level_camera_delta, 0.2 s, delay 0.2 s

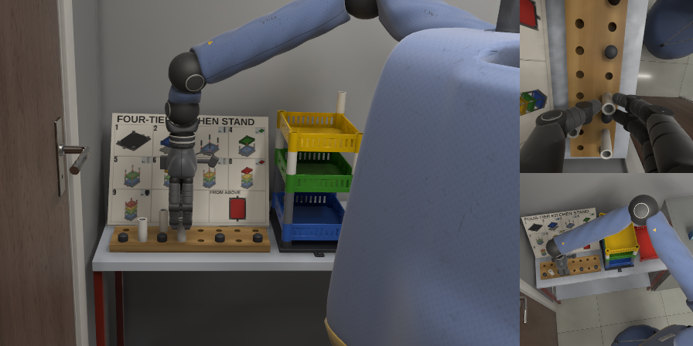R -161 565 1333, 0 100 -6, 9 -6 -99, 17, tips 0 -20 176, 15 19 178, -15 19 178. Camera 641, 2 31 95, 100 -5 0

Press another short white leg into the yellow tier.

R500504499500500500483t500503500i500497500m500499500
